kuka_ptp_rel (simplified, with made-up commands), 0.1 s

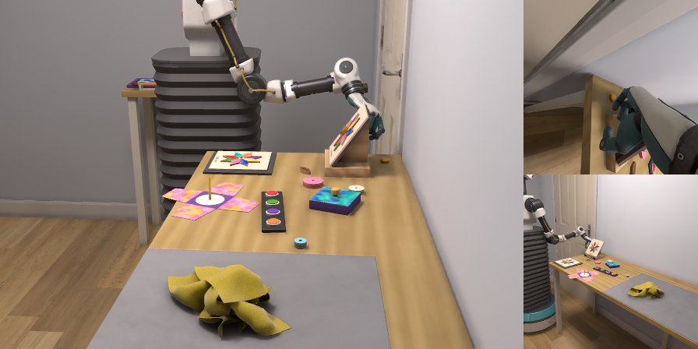R joints 18 5 84 -32 -81 29, 483 -378 43, -23 -30 -93, 80 -60 -1, 22, tips 16 21 106, 17 73 108, 7 43 74, -10 40 66, -21 39 59. Torso joints 388. Base. Camera 256 -2175 568, -4 94 -33, 100 4 -1

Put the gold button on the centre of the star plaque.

PTP_REL {A1 1.77, A2 0.84, A3 -3.46, A4 0.32, A5 1.04, A6 1.21}
GRIP(22.2)
